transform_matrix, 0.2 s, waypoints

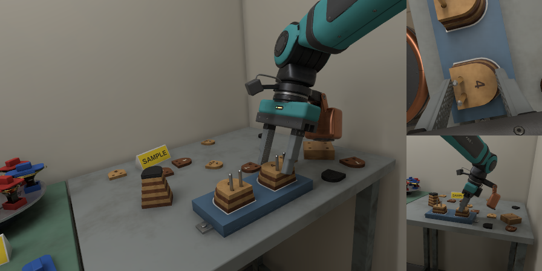R 528 163 61, -16 33 -93, 90 43 0, 52. Camera 93 328 263, 96 -7 -28, -10 -99 -11
matrix: -0.403 0.901 -0.162 0.528 0.838 0.435 0.331 0.163 0.368 -0.003 -0.930 0.061; gripper: 0.052

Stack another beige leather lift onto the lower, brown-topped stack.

matrix: -0.403 0.901 -0.164 0.528 0.838 0.434 0.331 0.164 0.369 -0.004 -0.929 0.060; gripper: 0.062
